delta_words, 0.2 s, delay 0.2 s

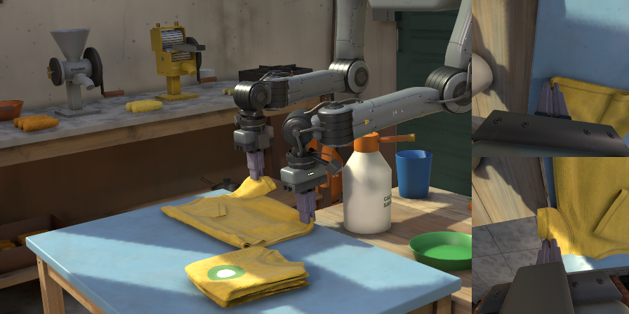R 27 489 1758, 2 100 2, -82 3 -57, 3. L 132 524 1506, 5 100 4, -82 7 -56, 4. Base. Camera 1337, -1 24 97, 100 6 0

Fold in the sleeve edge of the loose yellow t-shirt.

R left 26 up 24 near 18 tipaway 1 tipright 1 open 3 L left 6 up 6 near 4 tipaway 1 tipright 2 open 2
